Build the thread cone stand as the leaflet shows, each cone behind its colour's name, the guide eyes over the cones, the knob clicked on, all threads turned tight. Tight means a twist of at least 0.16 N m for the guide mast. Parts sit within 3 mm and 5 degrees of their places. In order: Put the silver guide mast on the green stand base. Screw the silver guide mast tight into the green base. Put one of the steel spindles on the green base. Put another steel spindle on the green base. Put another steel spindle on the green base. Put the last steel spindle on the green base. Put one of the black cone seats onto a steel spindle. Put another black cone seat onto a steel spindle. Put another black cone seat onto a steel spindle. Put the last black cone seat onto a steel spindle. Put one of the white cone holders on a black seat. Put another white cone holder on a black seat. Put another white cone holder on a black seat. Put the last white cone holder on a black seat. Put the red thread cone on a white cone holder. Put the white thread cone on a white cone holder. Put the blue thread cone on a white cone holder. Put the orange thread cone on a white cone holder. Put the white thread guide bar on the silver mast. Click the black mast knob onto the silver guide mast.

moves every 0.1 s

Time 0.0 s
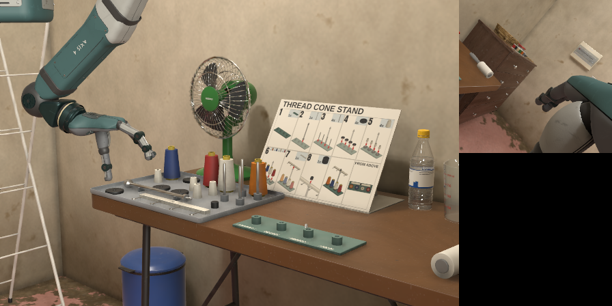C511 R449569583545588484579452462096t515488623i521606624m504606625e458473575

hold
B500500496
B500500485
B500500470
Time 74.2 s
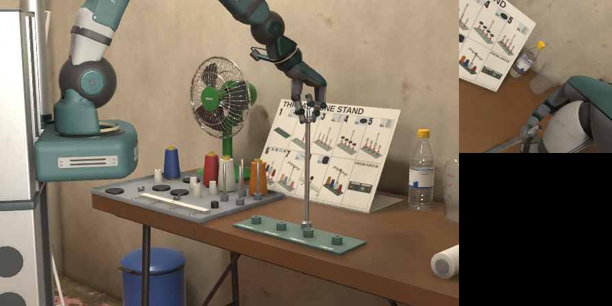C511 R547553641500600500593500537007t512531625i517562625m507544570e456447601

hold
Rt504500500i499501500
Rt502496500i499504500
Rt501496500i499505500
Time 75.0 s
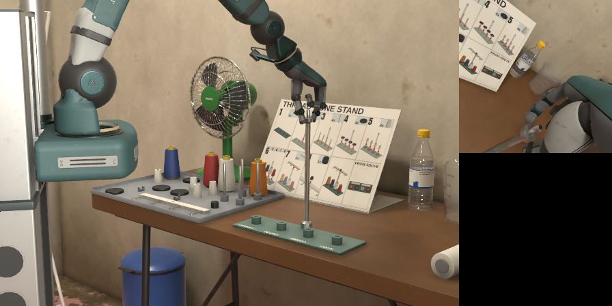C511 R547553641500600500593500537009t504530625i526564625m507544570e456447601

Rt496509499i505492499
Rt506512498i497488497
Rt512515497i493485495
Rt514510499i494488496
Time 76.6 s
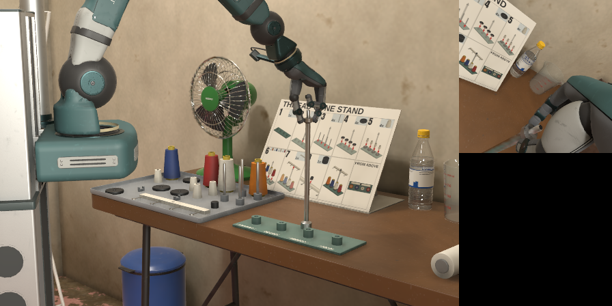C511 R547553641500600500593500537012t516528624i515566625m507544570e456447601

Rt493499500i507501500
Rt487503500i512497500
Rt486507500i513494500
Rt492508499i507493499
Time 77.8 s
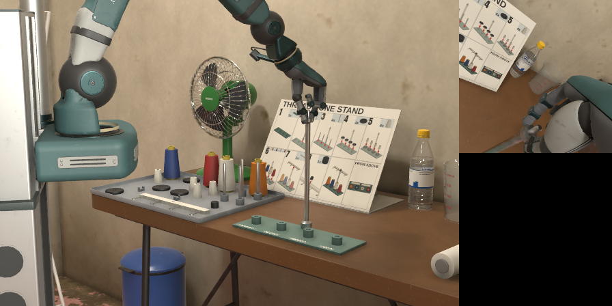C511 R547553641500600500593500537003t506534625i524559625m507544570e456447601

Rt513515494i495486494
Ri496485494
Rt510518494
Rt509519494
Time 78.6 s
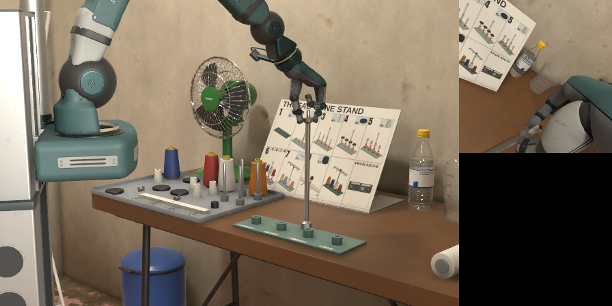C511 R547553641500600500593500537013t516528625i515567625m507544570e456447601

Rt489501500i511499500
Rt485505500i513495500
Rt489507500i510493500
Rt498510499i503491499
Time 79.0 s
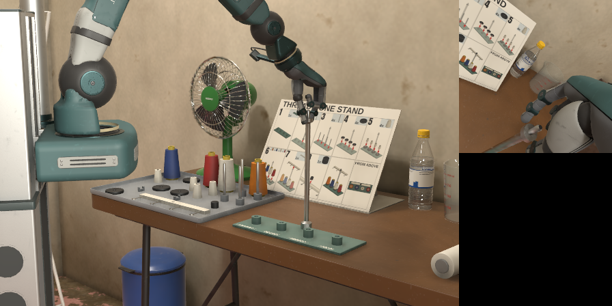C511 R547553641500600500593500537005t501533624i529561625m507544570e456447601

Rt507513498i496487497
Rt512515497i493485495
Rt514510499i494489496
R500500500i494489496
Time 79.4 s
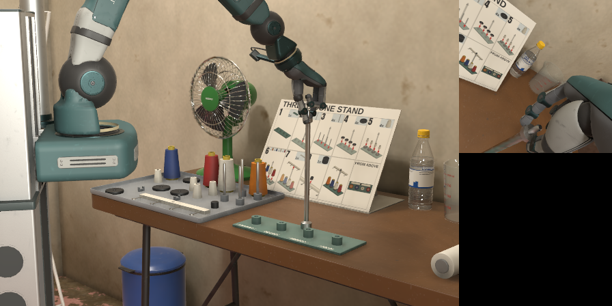C511 R547553641500600500593500537000t504536624i527557625m507544570e456447601

Rt513510497i494489495
Rt513512496
Rt513513495i494487494
Rt513515495
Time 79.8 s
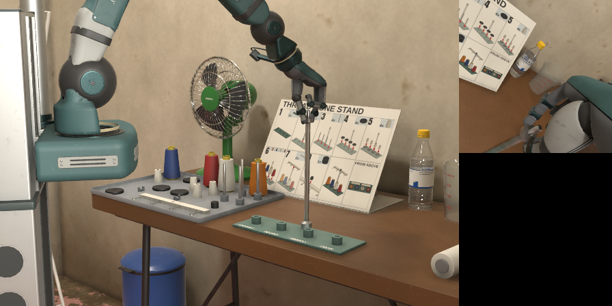C511 R547553641500600500593500537005t508532624i521560625m507544570e456447601

Rt513516494i496486494
hold
hold
Rt504500500i498501500
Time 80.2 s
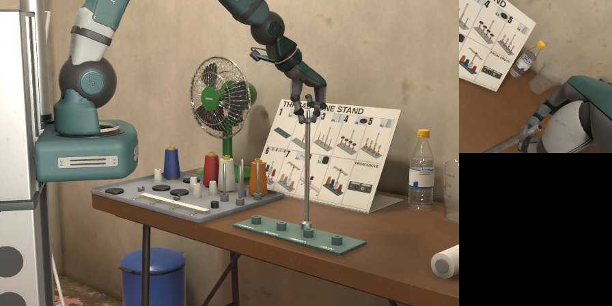C511 R547553640500600500593500537007t514531624i517562625m507544570e456447601

Rt502497500i498504500
Rt502496500i498505500
Rt498497499i502503499
Rt491500500i508500500
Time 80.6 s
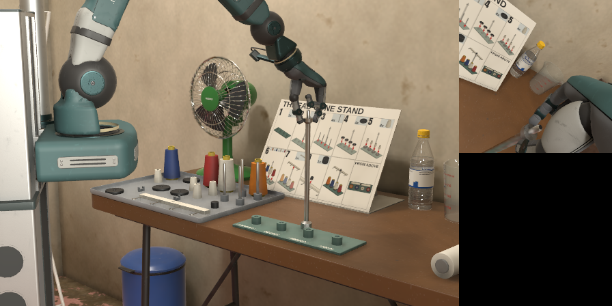C511 R547553641500600500593500537013t516527624i516567625m507544570e456447601

Rt486504500i512496500
Rt487507500i512493500
Rt494508499i506492499
Rt504511499i498489498
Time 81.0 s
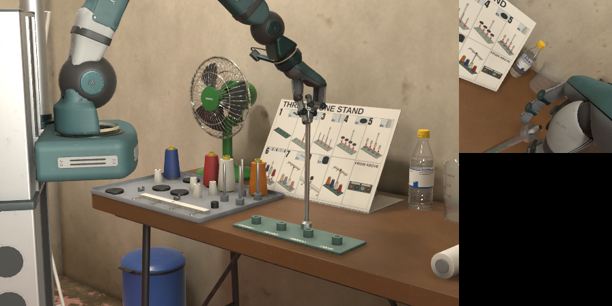C511 R547553641500600500593500537002t501535624i529559625m507544570e456447601

Rt511515498i493485496
Rt512515497i493485495
Rt513510499i494489496
R500501500t513510498i494489495
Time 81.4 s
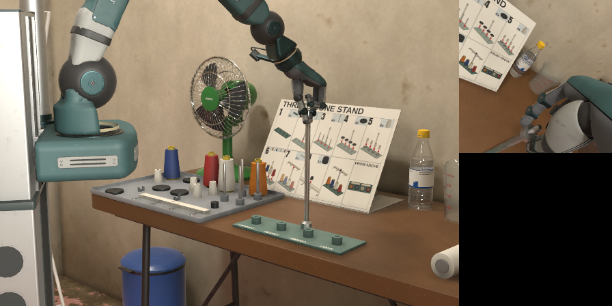C511 R547553641500600500593500537000t504536624i526557625m507544570e456447601

Rt514511497
Rt515512496i495488494
Rt515513495i495488494
Rt515514495i494487494
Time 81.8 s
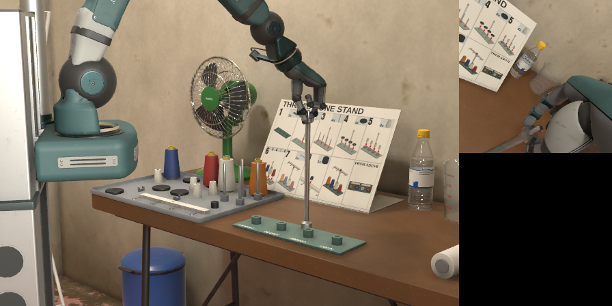C511 R547553641500600500593500537002t504534623i522559625m507544570e456447601

hold
Rt516516495
Ri500486495
Rt511511497i501490497
Rt510500500i499500500
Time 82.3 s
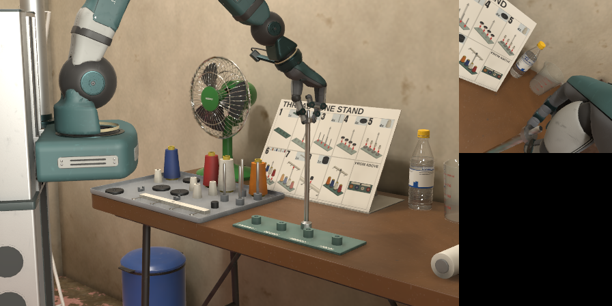C511 R547553641500600500593500537005t506533623i516561625m507544570e456447601

Rt511494500i499506500
Ri498506500
Rt503497500
Ri500501500
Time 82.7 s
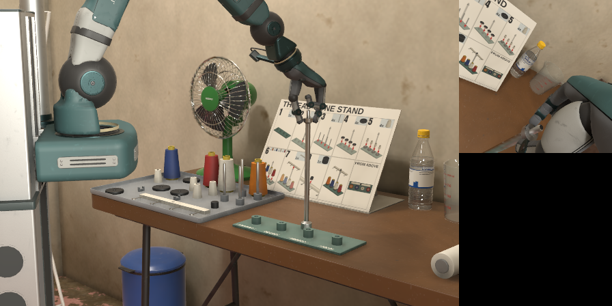C511 R547553641500600500593500537013t516528623i515567625m507544570e456447601

Rt499499501
Rt500501500
Rt499500500m500500502
Rm499500502
Rm499500502
Rt500504500i500496500m500500503
Rm500500503
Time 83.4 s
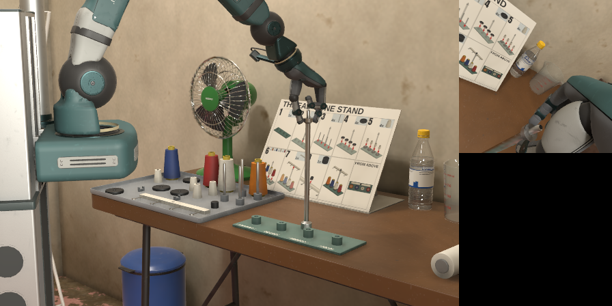C511 R547553641500600500593500537013t515527624i515566625m506543572e456447601

Ri500496500
Rt500503500i500501500
Rt500504499i500496499m500500499
Rt501509497i502489497m500500497
Rt501514496i502484495
Ri502486495m500500497
Rt501514496i502486496m500500497
Rm500500497
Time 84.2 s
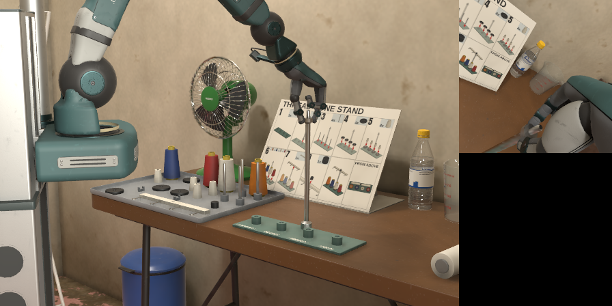C511 R547553641500600500593500537007t515531624i515562625m506544570e456447601

Rm500500497
Rm500500497
hold
Ri502486495m500500497
hold
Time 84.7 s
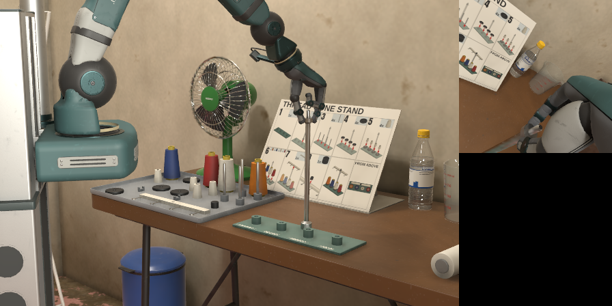C511 R547553641500600500593500537007t515531624i515562625m507544565e456447601

hold
Rm500501498
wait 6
Rt501508497i502492497m500500501
Rt500496500i500504500m500500502
Rt498495500i501504500m500500503
Rt494497500i506503500m500500503
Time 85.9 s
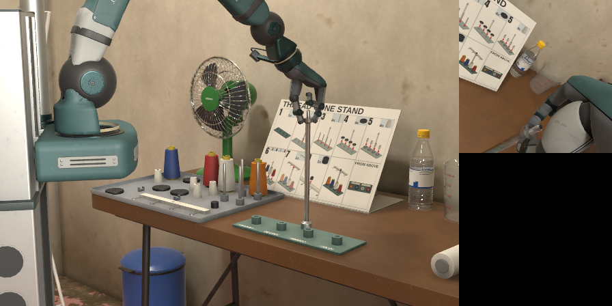C511 R547553641500600500593500537011t516529624i516565625m507545564e456447601

Rt489502500i511498500
Rt487506500i512495500m500500502
Rt491507500i508493500
Rt500509500i501491499
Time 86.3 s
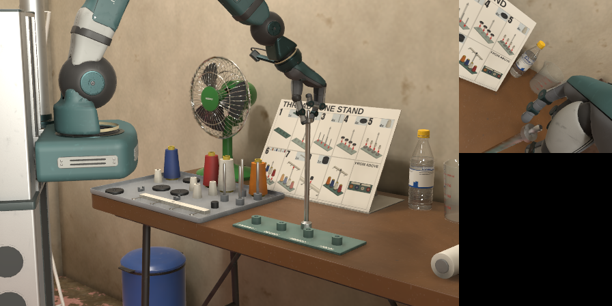C511 R547553641500600500593500537008t503531624i528563625m507545567e456447601

Rt508513499i494487497m500500501
Rt512515497i492484494
Rt513510499i494489496m500500501
Rt513510498
Rt514510497
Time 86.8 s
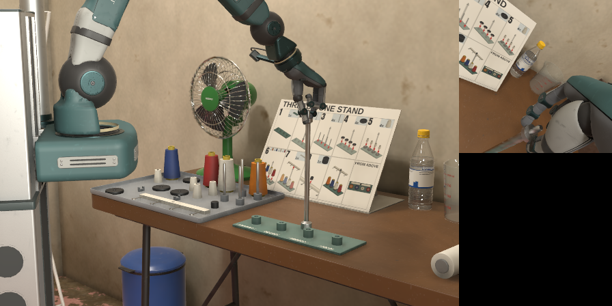C511 R547553641500600500593500537000t503536624i526557625m507545569e456447601

Rt514511497i495488495m500500501
Rt515512496
Ri495488494
hold
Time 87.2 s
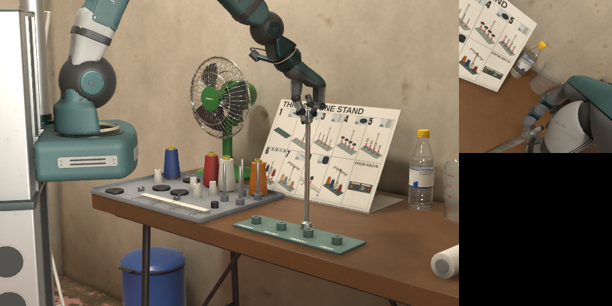C511 R546553641500600500593500537003t505534624i523558625m507545570e456447601

Rt514515495i496487494
Rt515515495
Rt505498500i497504500
Rt499495500i500507501
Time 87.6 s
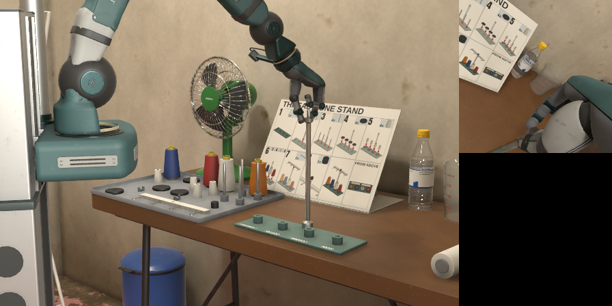C511 R546553642500600500593500537004t516533624i518559624m507545570e456447601

Rt496494500i501508501
Rt495496500i504502500
Rt491500500i507498500
Rt489504500i509495500
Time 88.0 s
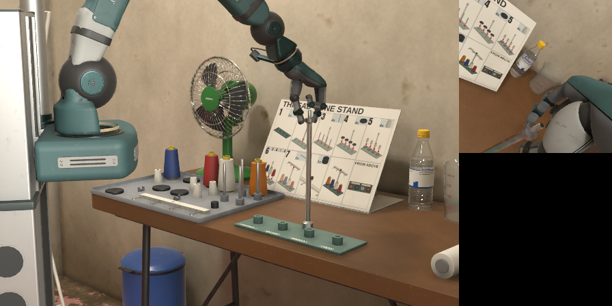C511 R547553641500600500593500537013t509527624i523566625m507545570e456447601

Rt490506500i508494500
Rt498508500i503492499
Rt506512499i496488497
Rt512515497i492484495
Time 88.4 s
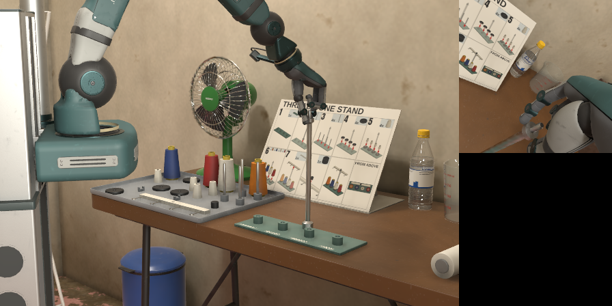C511 R547553641500600500593500537002t501535624i529559625m507545570e456447601

Rt513509499i493488496
hold
Rt512509498
hold
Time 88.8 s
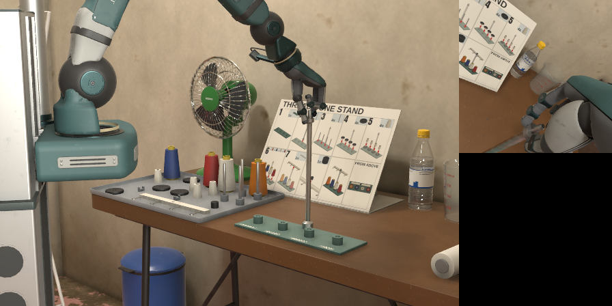C511 R546553641500600500593500537000t506536625i526558625m507545570e456447601

Rt511511497
R501500498t509511496i496488494
Ri495488494
hold
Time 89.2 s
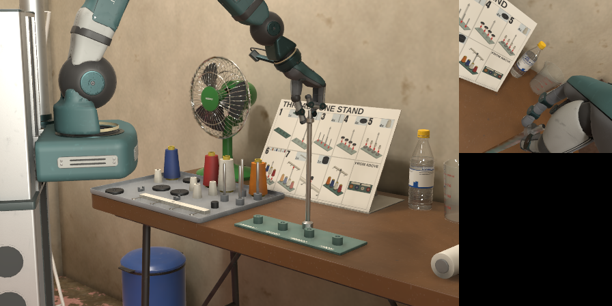C511 R546553641500600500593500537002t512535625i525558625m507545570e456447601

Rt505512496
Rt499513495i497488495
Rt495506497i499495497
Rt491496499i501504500
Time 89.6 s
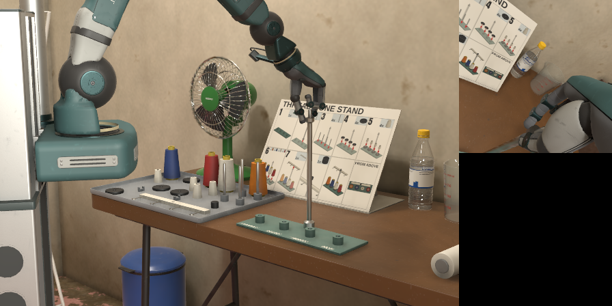C511 R546553641500600500593500537000t516536624i521558624m507545570e456447601

Rt491493500i503508501
Rt494493500i501507501
Rt501494500i496503500
Rt506496500i493501500
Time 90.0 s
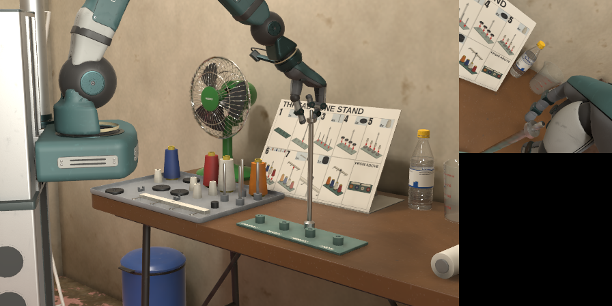C511 R547553641500600500593500537013t509528624i523568625m507545570e456447601

Rt507498500i493499500
Rt499500500i500499500
Rt501500501i499498500m500499503
Rt502500501m500499505
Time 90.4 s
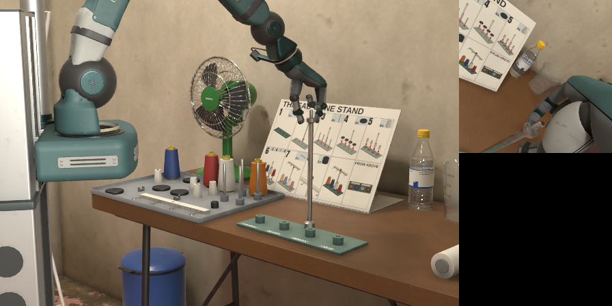C511 R547553641500600500593500537016t512527624i518570626m507544570e456447601

Ri497497500
R500493499i498496500
R500483499i498495499
R499476499
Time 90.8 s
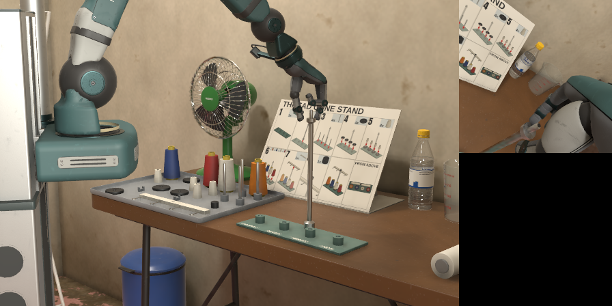C511 R547550641500600500593500537015t515527625i515568626m507544574e455447600

R499476500
R500484500i500501500
R501493500
hold
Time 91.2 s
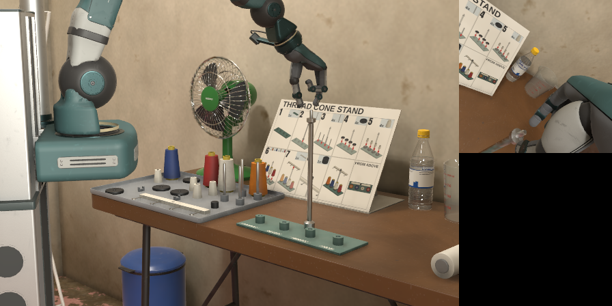C511 R547543640500600500593500537014t515527625i515566625m507544574e451445599

R500500500
Rt500499500i500501500
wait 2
R502502500
R506504501500501500500
R506508501
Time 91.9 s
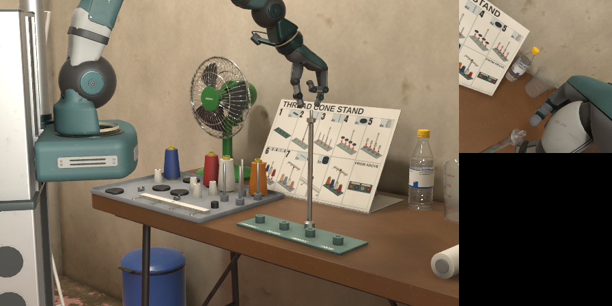C511 R548544641500600500593500537015t515526625i515568625m507544575e452446599

R503511501
R500513500
R500514500
R500514500
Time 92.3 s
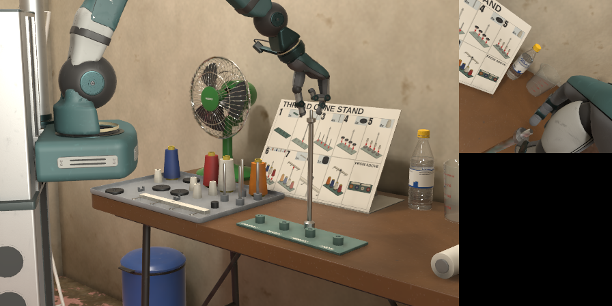C511 R548549641500600500593500536015t515526625i515568625m507544575e455447600

R500514500
R500510500
hold
hold
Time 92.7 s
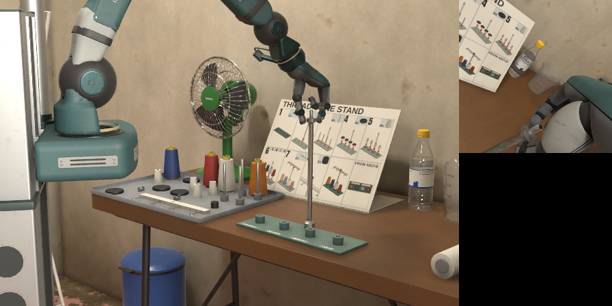C511 R549553641500600500593500536015t515526625i515568625m507544575e458448601

hold
Rt500507500i500495500
hold
Rt500506500i500495500
Rt500502499i500498499
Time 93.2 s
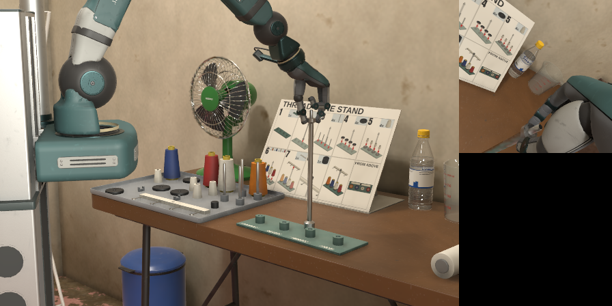C511 R548553641500600500593500536009t515530625i515564625m507544575e457448601

Rt500508498i501493498m500500498
Rt501514496i502487496m500500497
Rt502517494i503484495m500500497
Rm500500497
Rt501516495m500500497
Rm500500497
Rm500500497
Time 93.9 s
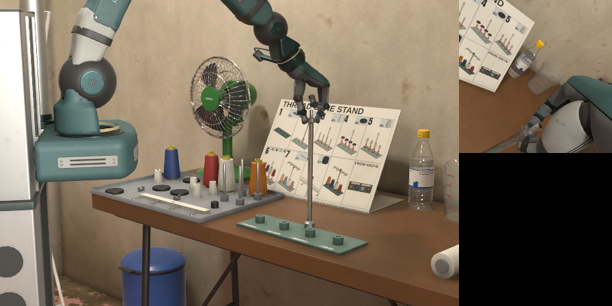C511 R549553641500600500593500536007t516532624i516563625m507544569e458448601

hold
Rm500500497
hold
Rm500500497
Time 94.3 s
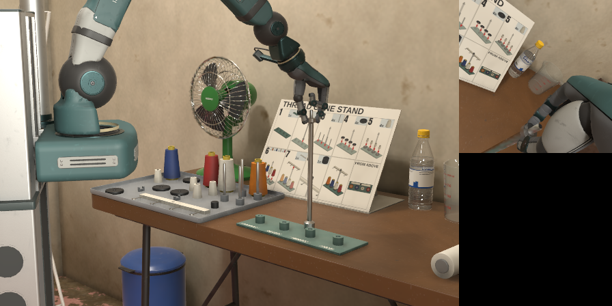C511 R549553641500600500593500536007t516532624i516563625m507544566e458448601

hold
hold
Rt501516495m500501498
R500500500500500500500
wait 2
Rt501513496i502488496m500500501
Rt500499500i500501500m500500502
Rt499495500i500505500m500500503
Rt495496500i504504500
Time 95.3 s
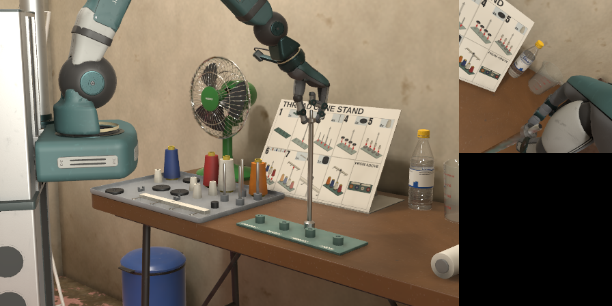C511 R549553641500600500593500536011t515529624i516565625m507545564e458448601

Rt490500500i510500500m500500502
Rt487505500i513495500m500499502
Rt489507500i510493500
Rt497509500i503492499m500500502
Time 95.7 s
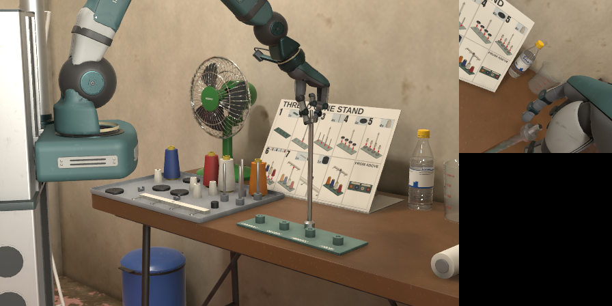C511 R549553641500600500593500536009t504530625i528564625m507544567e458448601

Rt507513499i496488497
Rt512516497i492485495
Rt514510498i493489496
Rm500500501
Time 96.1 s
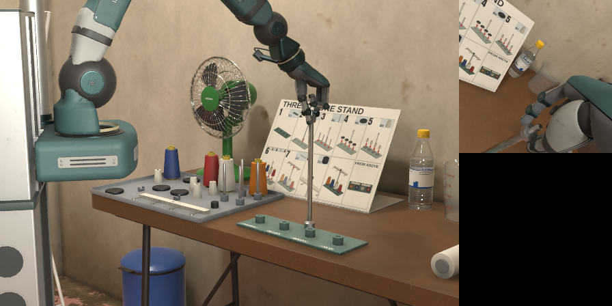C511 R548553641500600500593500536000t504538624i527558625m507545568e458448601

Rt514510498
Rt514511497
Rt515511497i495488495
Rt515512496
Rt516513496i495488495
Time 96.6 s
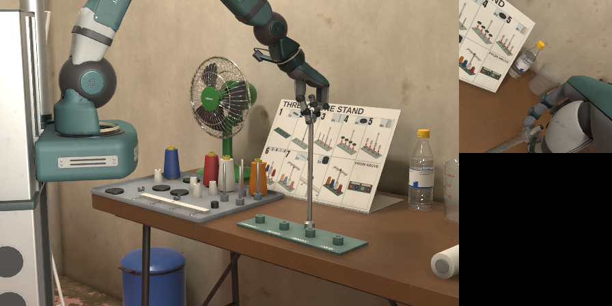C511 R548554641500600500593500537001t503536624i524558625m507545569e458448601

hold
Rt517514496i496488495
Rt510497501i496504500
Rt510494501i498507500
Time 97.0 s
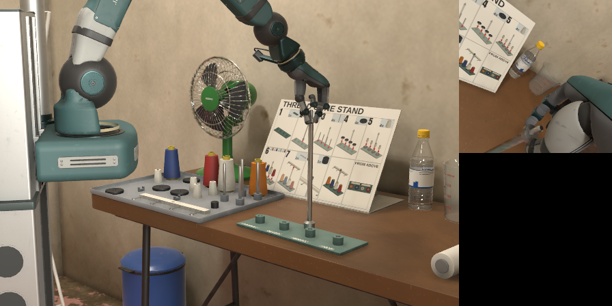C511 R549554641500600500593500537004t504534623i520561625m507545569e458448601

Rt508494501i500507500
Rt501497500i503503500
Rt494500500i506500500
Rt490504500i509496500
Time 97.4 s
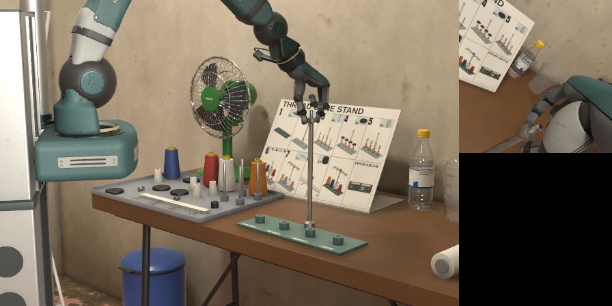C511 R549553641500600500593500536013t510528624i522567625m507545569e458448601

Rt490506500i509494500
Rt495507500i504493500
Rt504511499i498490498
Rt511515498i493486496
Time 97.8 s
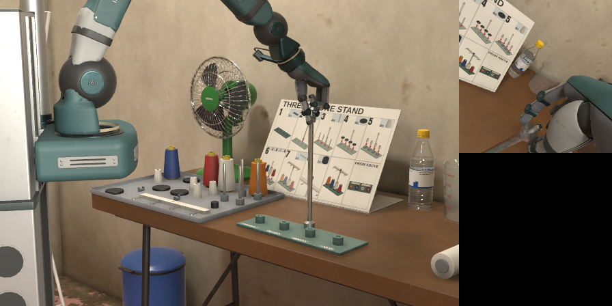C511 R549553641500600500593500536000t503537624i529557625m507545569e458448601

Rt513515497i493485495
Rt514509499i494489496
hold
Rt513510498i494489495
Rt513511497
Rt514511497i494489495
Rt515512497
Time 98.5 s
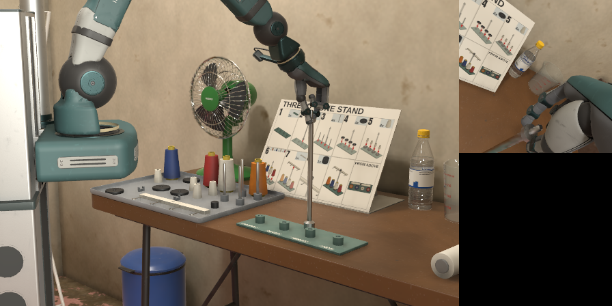C511 R548553641500600500593500536000t504536624i526558625m507545569e458448601

Rt515512496
Rt516513496
Ri497488495
Rt511511497i498491496
Rt507500500i499501499
Rt505494501i501507500
